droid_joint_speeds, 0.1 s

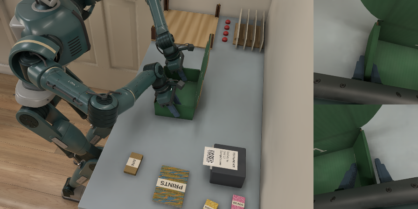R joints 88 35 -102 104 -124 72 84, 532 -130 39, 48 -4 -88, -10 -99 -1, 44. L joints 101 22 -122 95 -110 54 79, 550 88 22, 44 -2 -90, -8 -100 -1, 9. Torso joints 327. Base. Camera 542 -1020 995, -7 69 -72, 99 11 0

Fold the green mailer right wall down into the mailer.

[-0.02, -0.02, -0.01, -0.04, -0.01, -0.02, -0.01, 0.60, -0.01, -0.01, 0.00, -0.02, 0.01, 0.00, -0.01, 1.00, 0.000, 0.000, 0.000, 0.00]
